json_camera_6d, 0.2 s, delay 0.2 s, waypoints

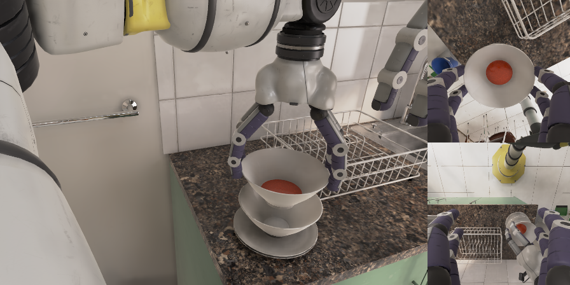R 364 -72 444, -1 89 46, -94 15 -32, 202, tips 29 -117 235, 29 116 235, -29 116 235, -29 -116 235. L 151 55 655, -1 89 46, 98 11 -19, 173, tips 29 101 236, 29 -97 236, -29 -97 236, -29 100 235. Camera 531, 1 -89 -46
{"right": {"position": [0.364, -0.072, 0.444], "rotation": [0.350, 0.429, -0.832, -0.937, 0.153, -0.315], "gripper": 0.202, "thumb": [0.029, -0.117, 0.235], "index": [0.029, 0.116, 0.235], "middle": [-0.029, 0.116, 0.235], "ring": [-0.029, -0.116, 0.235]}, "left": {"position": [0.151, 0.055, 0.655], "rotation": [0.216, -0.444, 0.869, 0.976, 0.107, -0.188], "gripper": 0.173, "thumb": [0.029, 0.101, 0.236], "index": [0.029, -0.097, 0.236], "middle": [-0.029, -0.097, 0.236], "ring": [-0.029, 0.100, 0.235]}}

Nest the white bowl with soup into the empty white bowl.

{"right": {"position": [0.364, -0.072, 0.444], "rotation": [0.350, 0.429, -0.832, -0.937, 0.153, -0.315], "gripper": 0.202, "thumb": [0.029, -0.117, 0.235], "index": [0.029, 0.116, 0.235], "middle": [-0.029, 0.116, 0.235], "ring": [-0.029, -0.116, 0.235]}, "left": {"position": [0.151, 0.075, 0.666], "rotation": [0.215, -0.447, 0.869, 0.977, 0.110, -0.185], "gripper": 0.158, "thumb": [0.029, 0.091, 0.238], "index": [0.029, -0.078, 0.239], "middle": [-0.029, -0.078, 0.239], "ring": [-0.029, 0.078, 0.238]}}
